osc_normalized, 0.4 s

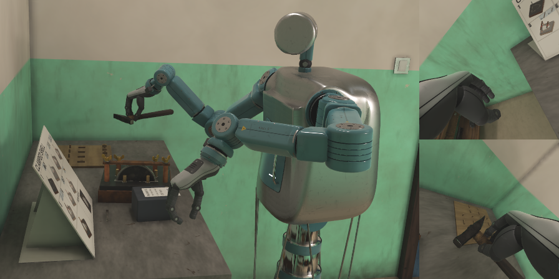R 510 -562 1063, 11 -7 -99, 70 -70 13, 10, tips 19 34 124, 23 60 126, 3 58 125. L 459 359 1041, -1 1 -100, -93 -38 0, 26, tips 15 -26 124, 21 -67 125, 4 -68 125. Base. Camera 672 1496 1535, -22 -94 -26, -98 21 6

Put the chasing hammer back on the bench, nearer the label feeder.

[-0.024, 0.584, 0.044, -0.015, -0.079, 0.417, 1.00, 0.000, 0.000, 0.000, 0.000, 0.000, 0.000, 0.000, 0.000, 0.000, 0.000, 0.000, 0.000, 0.000, 0.000, 0.000, 0.46, 0.000, 0.000, 0.000, 0.000, 0.000, 0.000, 0.000, 0.000, 0.000, 0.000, 0.000, 0.000]
